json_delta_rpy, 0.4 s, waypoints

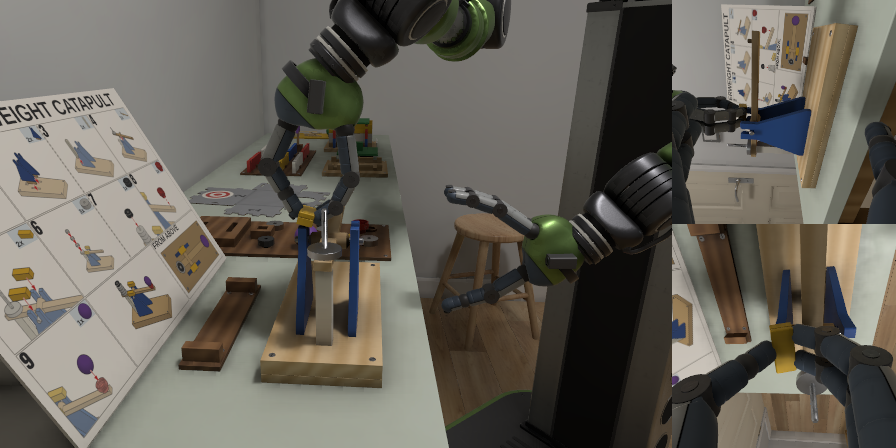R 580 -44 914, 13 0 -99, -77 63 -10, 9, tips 0 -14 143, 12 13 146, -12 13 146. L 394 8 838, 76 -64 -4, -3 2 -100, 126, tips 0 75 145, 12 -74 147, -12 -74 147. Base. Camera 868 399 1069, -56 -77 -31, -81 59 0

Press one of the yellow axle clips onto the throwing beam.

{"right": {"position": {"x": 3.7, "y": 0.3, "z": -1.1}, "grip": 0.00, "thumb": {"thumb_x": 0.0, "thumb_y": 37.2, "thumb_z": -24.2}, "index": {"index_x": 0.0, "index_y": -36.9, "index_z": -23.9}, "middle": {"middle_x": 0.0, "middle_y": -36.8, "middle_z": -24.0}}, "left": {"position": {"x": 0.2, "y": 0.3, "z": -0.1}}, "base": {"forward": -0.1, "left": -0.1, "turn_left": 0.0}}
